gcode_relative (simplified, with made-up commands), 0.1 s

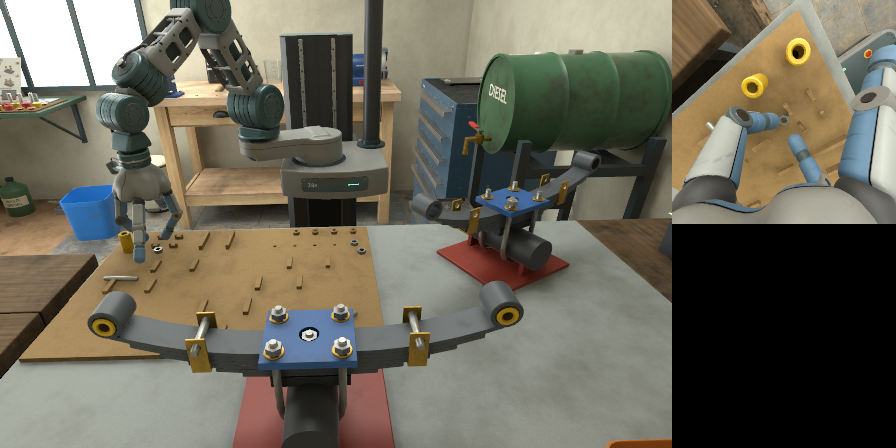R 420 -355 56, 0 0 -100, -16 99 0, 24, tips 0 -21 157, 124 0 138, 0 21 157, -124 0 138. Base. Camera 1216 36 487, -89 1 -46, 2 100 -2

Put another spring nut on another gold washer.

G91 G1 X0.2 Y0.2 Z-8.8 A0.0 B0.0 C0.0 S23.5
